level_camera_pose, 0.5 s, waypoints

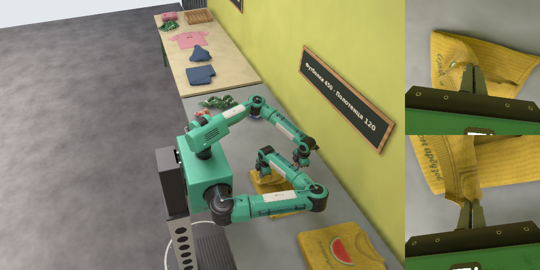R 265 1346 1095, -4 99 10, 23 10 -97, 4. L 479 1341 1142, -9 99 9, 22 11 -97, 2. Base. Camera 2297, -4 68 74, 100 6 0
R566836524496599510523510403004 L620835535491599509522511403002 B500500500

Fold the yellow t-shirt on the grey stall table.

R566837525496599510523510403002 L620835536491599509522511403002 B500479500
